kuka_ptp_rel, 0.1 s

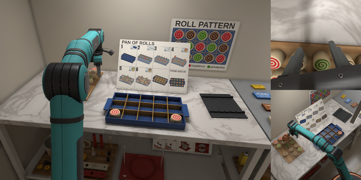R joints -5 23 73 0 84 -99, 883 73 81, 0 -1 -100, -97 -24 0, 55. Base. Camera -149 -205 599, 85 4 -52, 6 -100 2

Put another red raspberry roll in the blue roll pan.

PTP_REL {A1 -1.01, A2 2.13, A3 -3.35, A4 0.06, A5 1.13, A6 -1.54}
